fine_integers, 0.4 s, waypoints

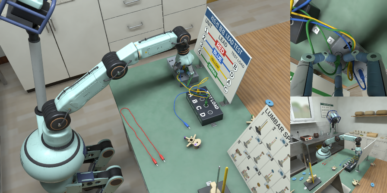R 684 46 66, 10 -3 -99, -14 99 -4, 18, tips 0 -15 131, 19 10 129, -13 7 131. Base. Camera 178 -1123 1322, 15 65 -74, 94 -32 -10
68429,4577,6575,-2205,30304,-531,1826,0,-1530,13143,1888,1044,12876,-1270,701,13119,0,0,0

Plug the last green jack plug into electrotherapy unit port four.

68561,4536,6887,-2205,30297,-523,0,0,-770,12835,887,496,12726,-426,244,12618,7,1,0
